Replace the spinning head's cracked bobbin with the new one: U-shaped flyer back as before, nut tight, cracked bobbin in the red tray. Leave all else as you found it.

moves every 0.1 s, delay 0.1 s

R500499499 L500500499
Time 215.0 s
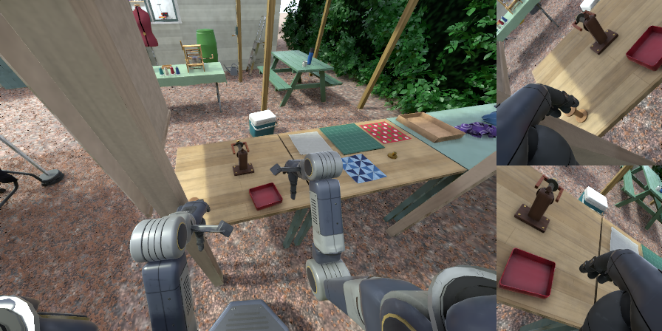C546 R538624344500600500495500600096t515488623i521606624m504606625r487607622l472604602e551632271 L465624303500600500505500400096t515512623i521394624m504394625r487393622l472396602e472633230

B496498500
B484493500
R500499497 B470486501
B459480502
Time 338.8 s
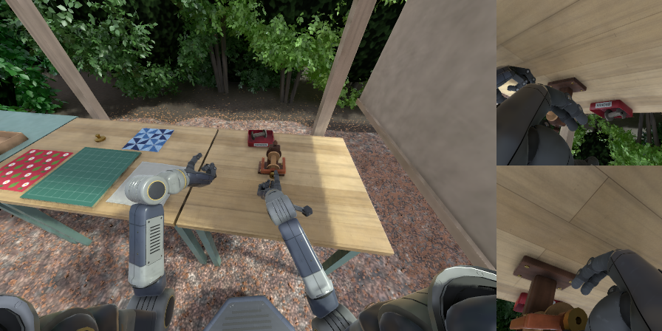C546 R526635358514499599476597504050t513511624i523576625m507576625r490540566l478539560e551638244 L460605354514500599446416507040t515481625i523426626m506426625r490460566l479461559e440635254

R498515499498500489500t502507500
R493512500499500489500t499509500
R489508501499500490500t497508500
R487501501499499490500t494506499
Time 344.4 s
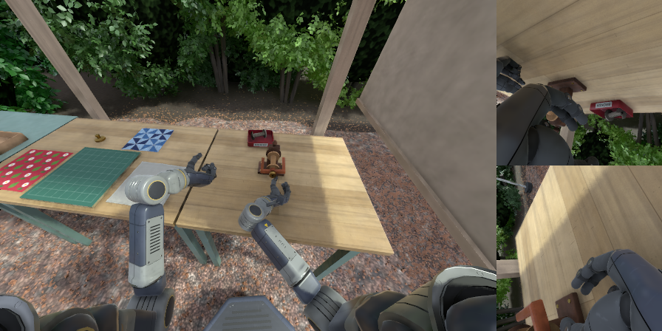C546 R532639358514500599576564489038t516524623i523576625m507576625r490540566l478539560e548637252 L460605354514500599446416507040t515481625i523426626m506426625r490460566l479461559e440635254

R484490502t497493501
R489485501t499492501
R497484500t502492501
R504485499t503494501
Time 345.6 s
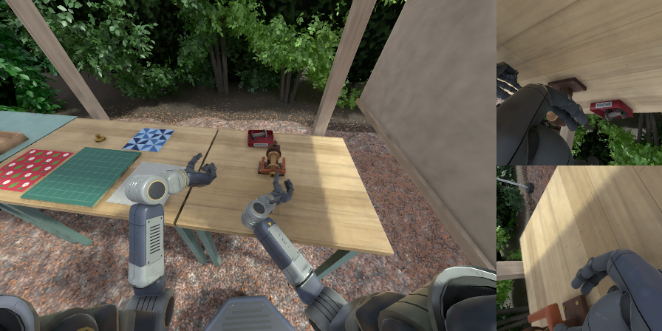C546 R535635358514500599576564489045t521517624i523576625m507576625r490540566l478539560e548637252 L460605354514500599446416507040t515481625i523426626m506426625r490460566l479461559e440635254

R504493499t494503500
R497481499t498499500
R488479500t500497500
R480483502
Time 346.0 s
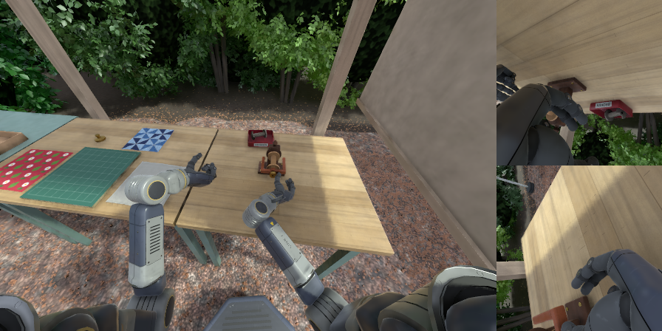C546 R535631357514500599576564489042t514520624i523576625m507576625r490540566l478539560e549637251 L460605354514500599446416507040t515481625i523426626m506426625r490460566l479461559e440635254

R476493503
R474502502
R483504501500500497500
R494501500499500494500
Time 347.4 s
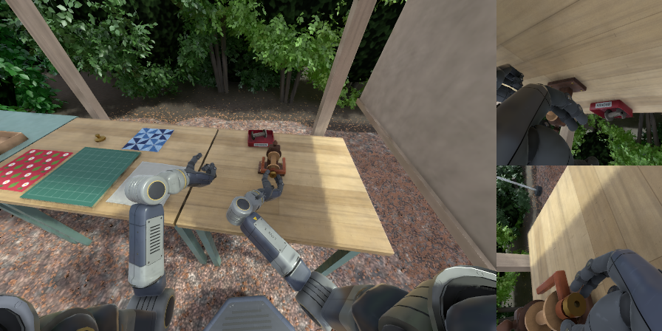C546 R524630359514500599580559489034t515522624i523571625m507571625r490540566l478539560e544635260 L460605354514500599446416507040t515481625i523426626m506426625r490460566l479461559e440635254

Ri500495500m500495500
Rt500503500i500495500m500495500
Rt500503501i500500499m500495500
Rt500503501i500501500m500500499
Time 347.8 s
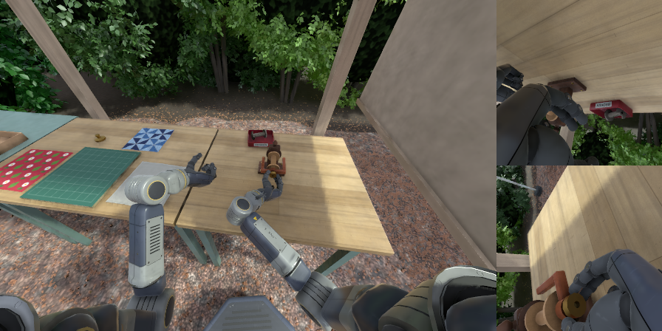C546 R524630359514500599580559488026t515525624i524566626m507566626r490540566l478539560e544635260 L460605354514500599446416507040t515481625i523426626m506426625r490460566l479461559e440635254

Rt499504500m500501499
Rt499506499
Rt500506500
Rt501509498i499494499m500495499l501500499
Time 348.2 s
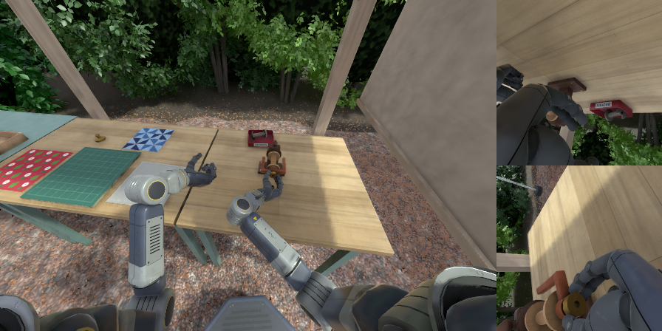C546 R524630359514500599580559489024t515529625i524568626m507567625r490540566l478539560e544635260 L460605354514500599446416507040t515481625i523426626m506426625r490460566l479461559e440635254

Rt502517495i499489497m499490497r500500497l501501497
Rt503526489i498485495m499486494
R501500499500500501500r500500497
R501500499502500516500t503527490i498485496m500487495r500500497l501500498
R501500498505500534500t503526491i498486496m500488496l501501498
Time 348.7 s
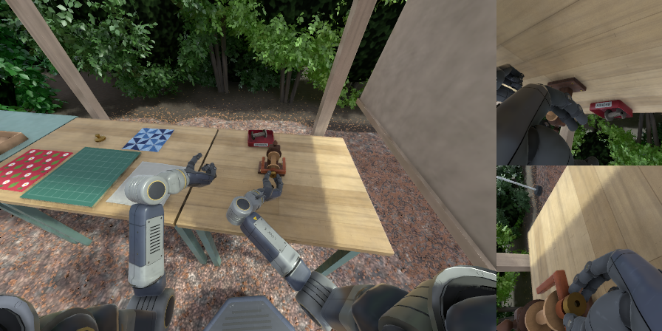C546 R524630359514500599580559489020t515530624i524566625m506564624r490540563l479540557e544635260 L460605354514500599446416507040t515481625i523426626m506426625r490460566l479461559e440635254

R501500498506500543500r500500497l500500498
R501500499506499545500t504529489i498485495m499488495r500500497l500500498
R501500499506499545500t504532486i498484494m499486494l500500498
R501500499506500545500t505536484i497482494m499485493r500501497l500501498
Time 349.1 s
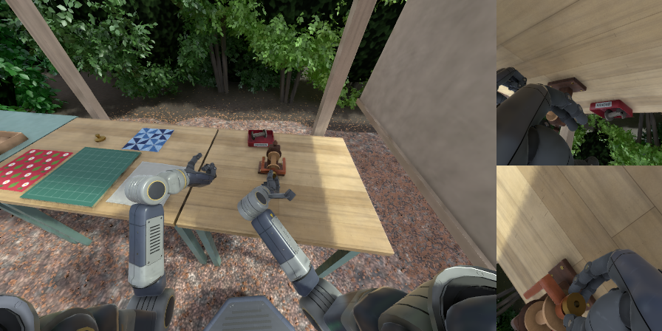C546 R524630359514500599532595496019t515530624i524565625m506563625r490540560l479540554e546636255 L460605354514500599446416507040t515481625i523426626m506426625r490460566l479461559e440635254

R500500499506500545500l500501498
R500500498506500543500t507536484
R500500499504499529500m499484493r500501499l500501499
R499500499502499512500t511536483l500501499
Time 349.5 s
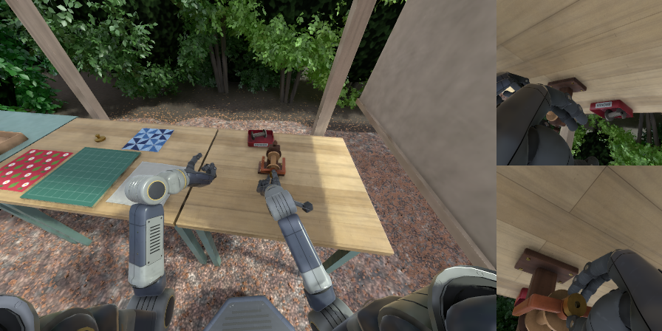C546 R524630359514500599465594505018t510530624i524563625m506563625r490541557l478541552e550638246 L460605354514500599446416507040t515481625i523426626m506426625r490460566l479461559e440635254

hold
Rt513536483m500483492r500502499
R499500499500500501500
R498500499502500515500
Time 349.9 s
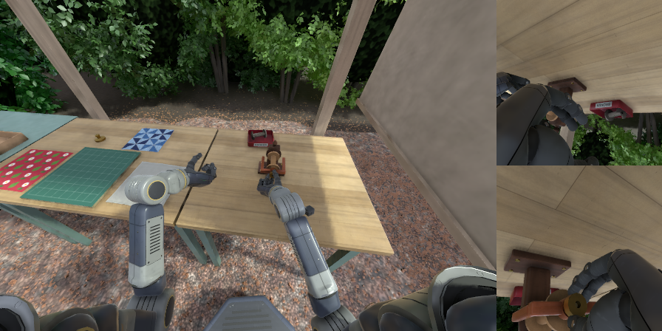C546 R525630359514500599456589506018t510531624i524563625m505563625r490542556l478542551e550638244 L460605354514500599446416507040t515481625i523426626m506426625r490460566l479461559e440635254

R498500499504499532500
R500500498504499527500t513536483i497483493
R500500498502500512500
Rt517535484i496482493
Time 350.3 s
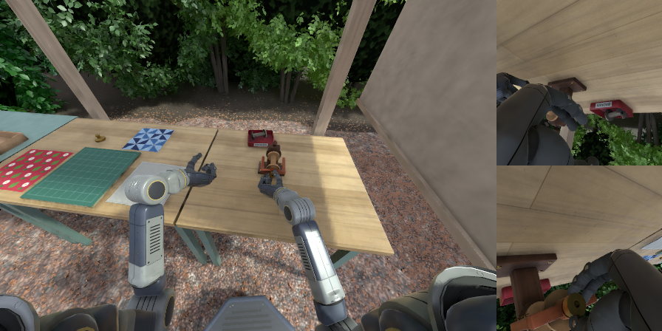C546 R524629359513500599430571509017t508532623i525564625m505563625r490543556l478542551e551638239 L460605354514500599446416507040t515481625i523426626m506426625r490460566l479461559e440635254

hold
hold
R500501498501500509500t517535483i496481492m500486493
R500501498503500520500
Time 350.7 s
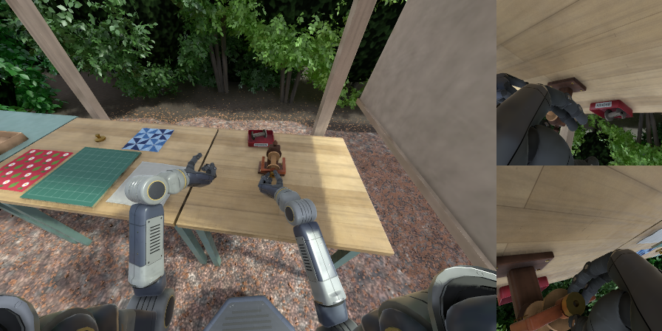C546 R524629359513500599427568510016t509532624i525564625m505560624r490543556l478542551e552638238 L460605354514500599446416507040t515481625i523426626m506426625r490460566l479461559e440635254

R501501498503500517500t518535483i495480492m500488494
Rt520535483
R501501498500500502500
Rt519534483i498479492m500492496
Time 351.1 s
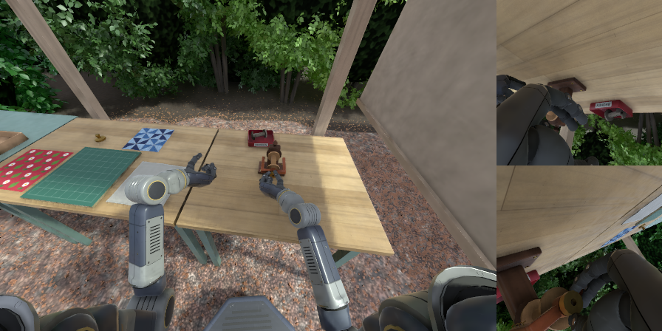C546 R524628359513499599416553512013t511533623i522565625m505556622r490543556l478542551e552638235 L460605354514500599446416507040t515481625i523426626m506426625r490460566l479461559e440635254

Rt515529487i499481494m500497499
Rt506512496i499491498m500501501
Rt499499500i498500500m500504502
Rt499497500i499501499m500505501
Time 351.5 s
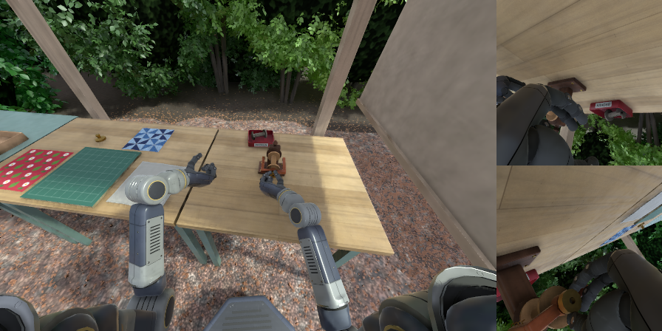C546 R524628359513499599416552512011t512534623i523567626m505552621r490543556l478542551e552638236 L460605354514500599446416507040t515481625i523426626m506426625r490460566l479461559e440635254

Rt500497500i499502499m500507501
Rt501496500i499503500m500508502
Rt503487500i500510500m501518503r500499504l500499503
Rt503483501i501517500m501528505
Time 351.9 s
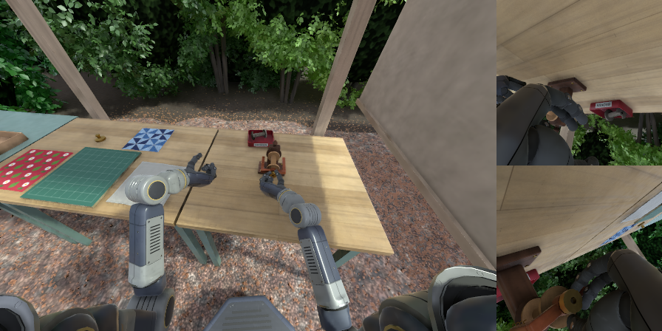C546 R524628359513499599415552512019t511529623i522570625m505556620r490543556l478542551e552638236 L460605354514500599446416507040t515481625i523426626m506426625r490460566l479461559e440635254

R501506499t503487501i501512500m502531504r500498507l501498506
Ri501503500m501513502l500499503
Ri501496500m501500500r499500503l500500503 L500499498
Rr500500502l500500502
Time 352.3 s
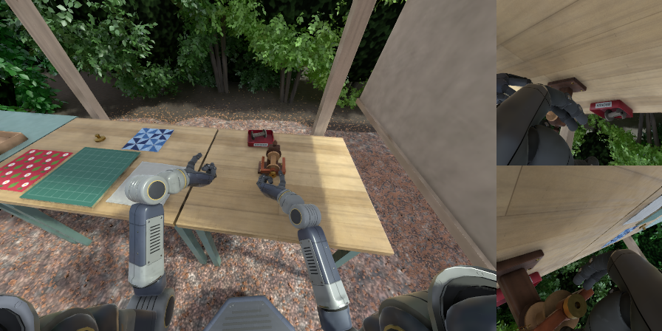C546 R524630359513500599416553511054t514515624i523582626m506585625r490541563l478540556e552637235 L460605354514500599446416507040t515481625i523426626m506426625r490460566l479461559e440635254

Rm500496500r500500502
R500499496
R499499491500500499500r500500502l501500501
R500499483500500496500r500499501
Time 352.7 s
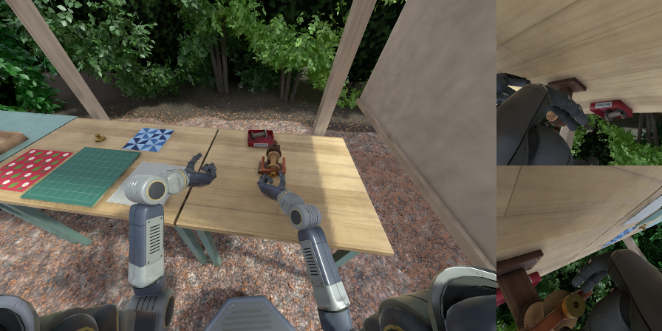C546 R524630358513500599416553511051t515514624i524579625m506580625r490541565l478540558e552637234 L460605354514500599446416507040t515481625i523426626m506426625r490460566l479461559e440635254

R503498476500500494500
R510494470499500493500l500499501
R517491467499500491500
R523489469499500491500
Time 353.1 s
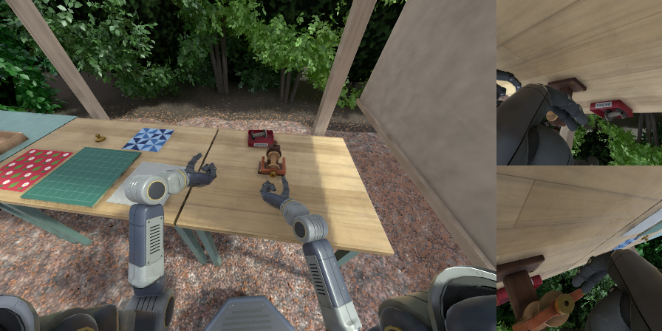C546 R527628347513500599421561511051t515514624i524579625m506579625r490540566l479539559e554636226 L460605354514500599446416507040t515481625i523426626m506426625r490460566l479461559e440635254

R525489473499500491500
R520491481499501493500
R514494488499501496500
R508497493500500498500
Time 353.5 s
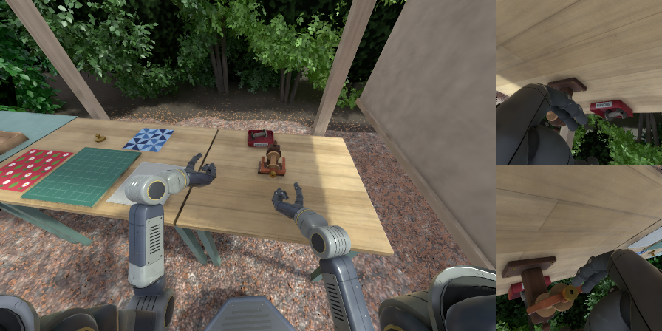C546 R536624337513500599429570510051t515514624i524579625m506579625r490540566l479539560e554633216 L460605354514500599446416507040t515481625i523426626m506426625r490460566l479461559e440635254

R502499497500500499500
hold
hold
hold
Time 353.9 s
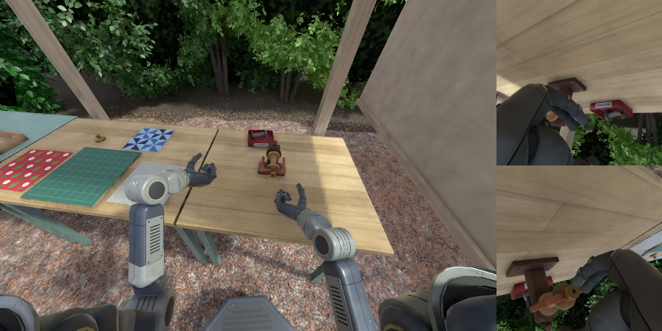C546 R537623336513500599430571509051t515514624i524579625m506579625r490540566l479539560e555632214 L460605354514500599446416507040t515481625i523426626m506426625r490460566l479461559e440635254

hold
hold
hold
hold
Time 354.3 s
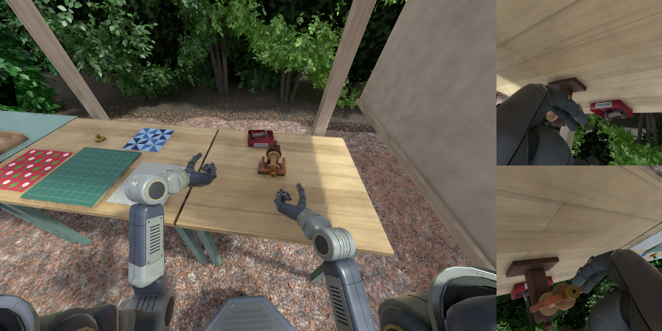C546 R537624336513500599430571509051t515514624i524579625m506579625r490540566l479539560e555632214 L460605354514500599446416507040t515481625i523426626m506426625r490460566l479461559e440635254

hold
hold
hold
hold
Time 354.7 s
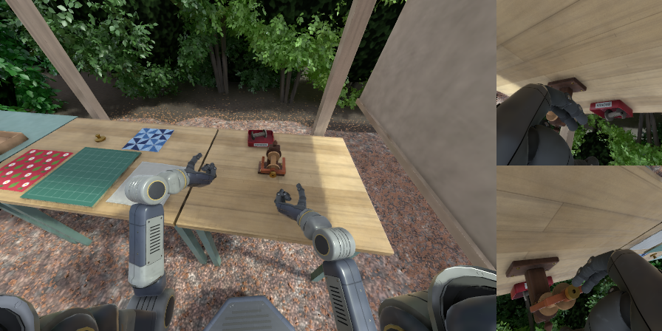C546 R537624336513500599430571509051t515514624i524579625m506579625r490540566l479539560e555632214 L460605354514500599446416507040t515481625i523426626m506426625r490460566l479461559e440635254

done
